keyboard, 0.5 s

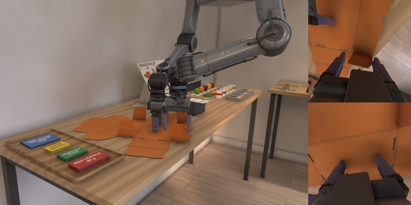R 20 387 1098, 0 100 0, 18 0 98, 90. L 96 340 947, 1 100 0, 98 -1 -19, 81. Base. Camera 402, 0 24 97, 100 -2 0

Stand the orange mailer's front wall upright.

L> a46 r25 w8 x1
